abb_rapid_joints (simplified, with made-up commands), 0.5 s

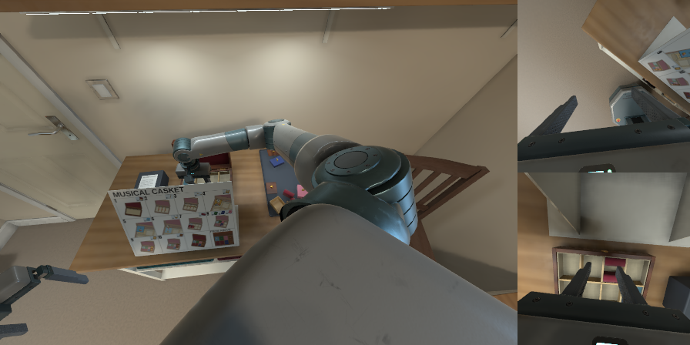R joints 53 38 -71 96 -119 88 101, 590 -225 73, -1 0 -100, 74 67 -1, 58. L joints 114 -24 147 115 85 40 102, 530 289 189, 0 0 -100, 0 -100 0, 128. Torso joints 852. Base. Head -50 52. Camera 106 -57 770, 39 -47 -79, -77 -64 0
T_ROB_R: MoveAbsJ [53.4,37.7,-71.0,95.6,-118.5,88.1,101.5], v10, fine, tool0;
T_ROB_R: g_MoveTo 58.2;
T_ROB_L: MoveAbsJ [114.5,-23.5,146.9,115.1,85.0,39.8,102.4], v10, fine, tool0;
T_ROB_L: g_MoveTo 128.0;
Set_torso [851.7];
Set_base [0.0,0.0,0.0];
Set_head [-49.9,52.0];

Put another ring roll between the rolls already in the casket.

T_ROB_R: MoveAbsJ [46.7,58.0,-67.6,106.5,-115.4,81.5,106.1], v300, fine, tool0;
T_ROB_L: MoveAbsJ [114.5,-23.5,146.8,115.1,84.8,39.9,102.5], v10, fine, tool0;
Set_torso [850.6];
Set_base [0.0,-0.3,0.0];
